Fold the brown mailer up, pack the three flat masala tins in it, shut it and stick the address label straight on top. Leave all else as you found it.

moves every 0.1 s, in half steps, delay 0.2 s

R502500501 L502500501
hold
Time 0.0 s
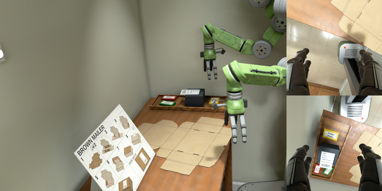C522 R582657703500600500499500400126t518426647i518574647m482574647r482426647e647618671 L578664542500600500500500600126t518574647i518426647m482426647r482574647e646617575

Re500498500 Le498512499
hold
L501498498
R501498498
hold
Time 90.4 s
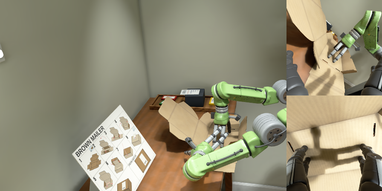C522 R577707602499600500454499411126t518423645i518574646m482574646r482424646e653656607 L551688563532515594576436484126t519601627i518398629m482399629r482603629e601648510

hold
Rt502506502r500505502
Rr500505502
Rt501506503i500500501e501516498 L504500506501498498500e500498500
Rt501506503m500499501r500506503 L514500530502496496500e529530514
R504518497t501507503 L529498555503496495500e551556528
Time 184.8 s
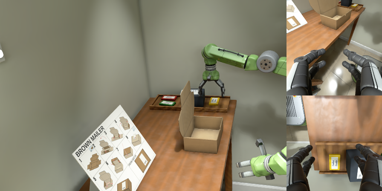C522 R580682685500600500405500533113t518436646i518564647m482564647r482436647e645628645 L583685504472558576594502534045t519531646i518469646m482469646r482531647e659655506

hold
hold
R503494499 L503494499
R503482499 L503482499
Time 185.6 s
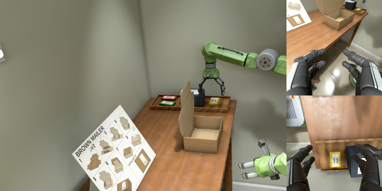C522 R580678685500600500406500534113t518436646i518564647m482564647r482436647e645626645 L583681503470557576593500536045t519531646i518469646m482469646r482531647e659654506

hold
hold
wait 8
B502499500
B507497500
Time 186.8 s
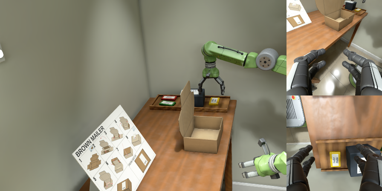C522 R580678685500600500406500534113t518436646i518564647m482564647r482436647e645626645 L583681503470557576593500536045t519531646i518469646m482469646r482531647e659654506

B516494499
B525490499
B533487499
B540484498
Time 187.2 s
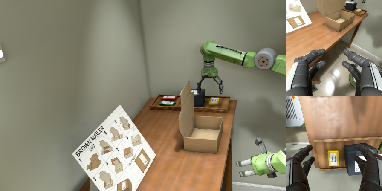C522 R577677688500600500406500534113t518436646i518564647m482564647r482436647e642626648 L580681506470557577593500536045t519531646i518469646m482469646r482531647e656654508

B545482498
B549480498
B552479498
B554479497
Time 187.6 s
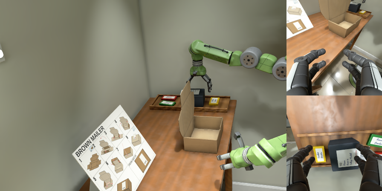C522 R560678704500600500406500535113t518436646i518564647m482564647r482436647e625626664 L561681522471557577593500536045t519531646i518469646m482469646r482531647e638654524

B554479497
B552479498
B549480498
B544482498
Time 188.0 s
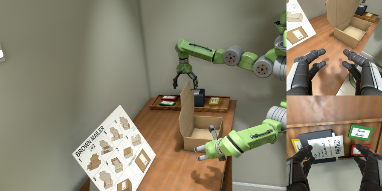C522 R541678722500600500407500536113t518436646i518564647m482564647r482436647e606626681 L541681540472557577594500535045t519531646i518469646m482469646r482531647e618654541

B539485498
B532488499
B524490499
B516493499
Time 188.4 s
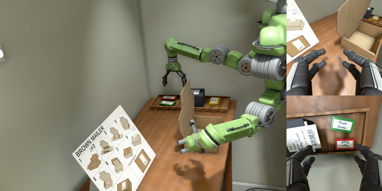C522 R528679735500600500407500536113t518436646i518564647m482564647r482436647e593626694 L527681553472558577594500534045t519531646i518469646m482469646r482531647e604654553

hold
hold
hold
hold
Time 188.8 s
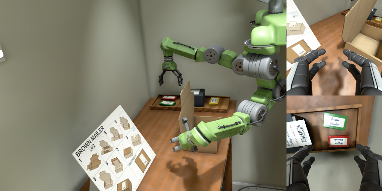C522 R525679739500600499407501536113t518436646i518564647m482564647r482436647e590626697 L524681557472558577594500534045t519531646i518469646m482469646r482531647e600654557

hold
hold
hold
hold
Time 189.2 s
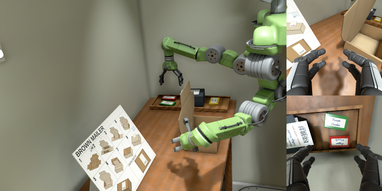C522 R525678738500600500407500536113t518436646i518564647m482564647r482436647e589626697 L524681556472557577594500534045t519531646i518469646m482469646r482531647e600654556

hold
hold
R482520504
R463546511
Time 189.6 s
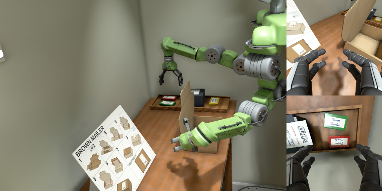C522 R525678738500600500407500536113t518436646i518564647m482564647r482436647e589626697 L524681556472557577594500534045t519531646i518469646m482469646r482531647e600654557

R471562508
R489566504
R502542501
R504514500
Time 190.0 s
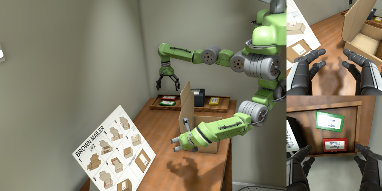C522 R519691739501600499407501536113t518436646i518564647m482564647r482436647e585629699 L524681556472557577594500534045t519531646i518469646m482469646r482531647e600654556

Re503520499
Re500518500
hold
hold
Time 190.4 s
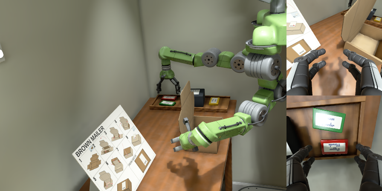C522 R520692739500600500407500536113t518436646i518564647m482564647r482436647e585631699 L524681556472557577594500534045t519531646i518469646m482469646r482531647e600654557

R501518498
R502540496
R503540499
R503530499
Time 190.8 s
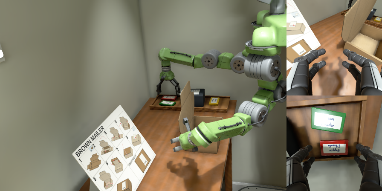C522 R519696739500600500407500536113t518436646i518564647m482564647r482436647e585634699 L524681556472557577594500534045t519531646i518469646m482469646r482531647e600655556

R503524499
R503520499
R503512499
hold
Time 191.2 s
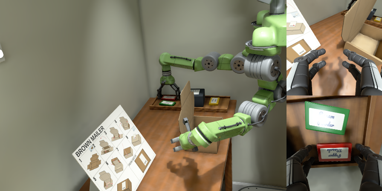C522 R519703739500600500407501536113t518436646i518564647m482564647r482436647e585637699 L524681556472557577594500534045t519531646i518469646m482469646r482531647e600655556

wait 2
Rt500507500i500495500m500495500r500504500
hold
Rt500505500i500495500m500495500r500504500
Ri500495500m500495500r500504500
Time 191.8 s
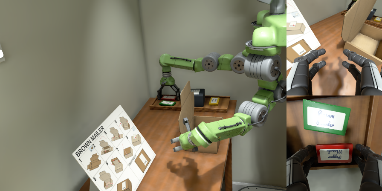C522 R519704739500600500407500536107t518439647i518562647m482562647r482438647e585638698 L524681556472557577594500534045t519531646i518469646m482469646r482531647e600655556

Rt500501500i500495500m500495500r500504500
Ri500495500m500495500r500504500
Rt500503500i500495500m500495500r500504500
Rt500503500i500495500m500495500r500504500
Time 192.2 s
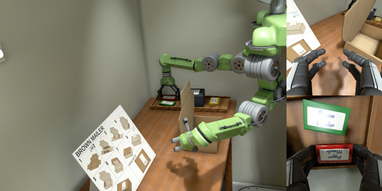C522 R519704739500600500407500536097t518443647i518555646m482555647r482443647e585638698 L524681556472557577594500534045t519531646i518469646m482469646r482531647e600655556

Rt500503500i500495500m500495500r500504500
Rt500501500m500496500r500503500
Rt500507501i500488501m500488501r500512501
Rt500513501i500480500m500480500r500520500
Rt500515501i500477500m500477500r500524500
Ri500478499m500478499
hold
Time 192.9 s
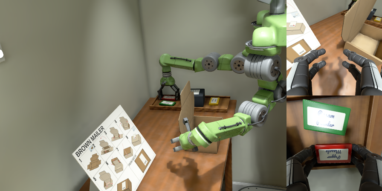C522 R519704739500600500407500536090t518445647i518551647m482551647r482445647e585638698 L524681556472557577594500534045t519531646i518469646m482469646r482531647e600655556

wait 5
R503498499e500498500 Le499496502
R503492499e500492500 L503500499e499494502
R501482498e500484500 Le499494502
R501474498e500478500 Le499492502
R503468499e500476500 Le499492502
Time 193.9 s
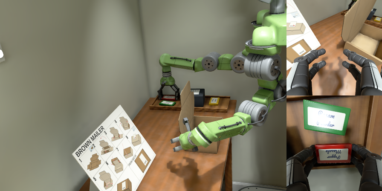C522 R519703739500600500407500536090t518445647i518551647m482551647r482446647e585636698 L524681556472557577594500534045t519531646i518469646m482469646r482531647e601653557

R503472499e500478500 Le499494502
R502480501e500482500 Le499496502
R500486500e500486500 L500500500e499496502
R503490499e500490500 Le499496502
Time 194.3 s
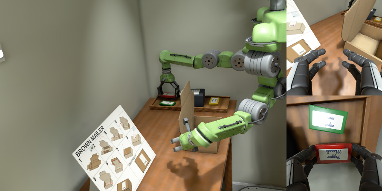C522 R519697739500600500407500536090t518445647i518551647m482551647r482446647e585632698 L524681556472557577594500534045t519531646i518469646m482469646r482531647e601652557

R503492499e500492500 Le499496502
R503492499e500492500 Le499498502
R503492499e500492500 Le499500502
R503492499e497488501 L503498499
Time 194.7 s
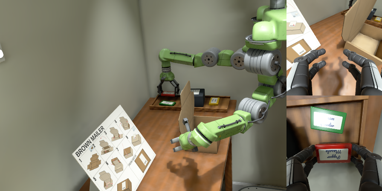C522 R519695739500600500407500536090t518445647i518551647m482551647r482446647e585630698 L524682556472557577594500534045t519531646i518469646m482469646r482531647e601651557

R503492499e497488501
R501490498e498488499
R503492499e500490500
R503492499e499492502
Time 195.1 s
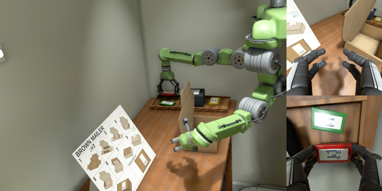C522 R519694739500600500407500536090t518445647i518551647m482551647r482446647e585629698 L524682556472557577594500534045t519531646i518469646m482469646r482531647e601650557

R503494499e499496502
Re500498500
hold
hold
